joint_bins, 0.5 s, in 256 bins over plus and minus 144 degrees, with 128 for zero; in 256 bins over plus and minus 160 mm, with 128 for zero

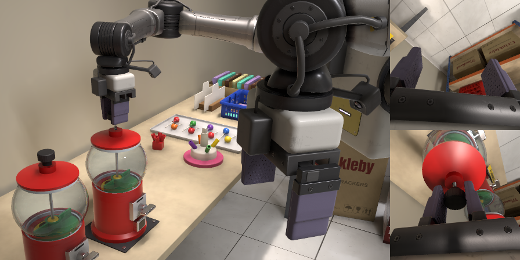R joints 95 42 -94 104 -86 89 -143, 518 -192 308, 0 0 -100, -41 91 1, 30. L joints -22 119 28 113 115 -82 34, 423 398 426, 0 0 -100, 0 100 0, 94. Torso joints 364. Base. Camera 628 731 649, -29 -88 -38, -95 30 4

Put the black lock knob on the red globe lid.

127 128 128 128 127 127 128 66 128 128 128 128 128 128 128 255 128 128 128 128
